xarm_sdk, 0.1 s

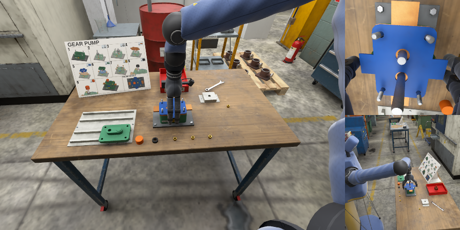R 688 -140 75, 7 2 -100, -99 15 -6, 142, tips 0 -84 177, 15 79 178, -15 80 178. Base. Head -12 45. Camera 136 -22 586, 69 -15 -71, -21 -98 0
arm.set_servo_cartesian([687.8, -140.2, 74.9, -176.3, 1.9, -98.6])
arm.set_gripper_position(790)
arm.move_thumb(0.0, -84.4, 176.5)
arm.move_index(15.2, 79.3, 177.9)
arm.move_middle(-15.2, 80.2, 178.0)
base.move(0.0, 0.0, 0.0)
head.move(-12.2, 44.6)

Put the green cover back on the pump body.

arm.set_servo_cartesian([687.0, -140.8, 79.5, -176.3, 1.9, -98.6])
arm.set_gripper_position(821)
arm.move_thumb(0.0, -83.4, 176.6)
arm.move_index(15.2, 82.3, 177.9)
arm.move_middle(-15.2, 82.2, 178.0)
